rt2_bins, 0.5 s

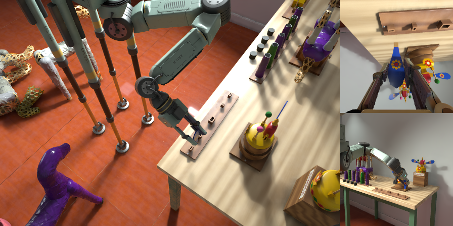R 686 -159 134, 77 8 -64, -1 99 11, 35. Base. Camera 854 -518 882, -34 43 -84, 81 59 -2

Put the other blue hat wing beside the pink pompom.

0 168 131 137 201 130 131 185 128 128 128
